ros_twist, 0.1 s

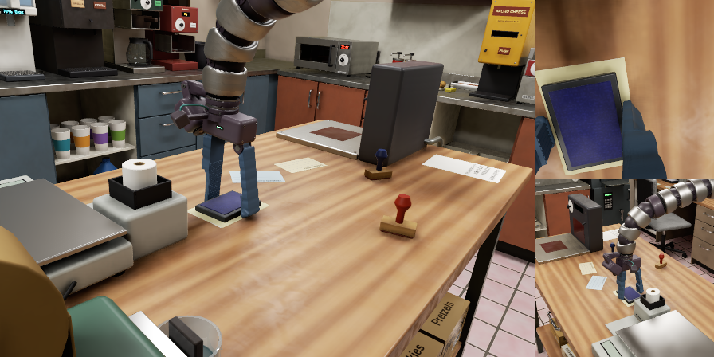R 651 -368 14, 8 -1 -100, 97 -24 8, 86. Camera 267 313 361, 34 -87 -36, -92 -39 7

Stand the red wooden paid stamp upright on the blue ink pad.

twist: {linear: {x: 0.016, y: -0.005, z: 0.016}, angular: {x: 0.00, y: 0.00, z: 0.00}}
gripper: {position: 0.094}
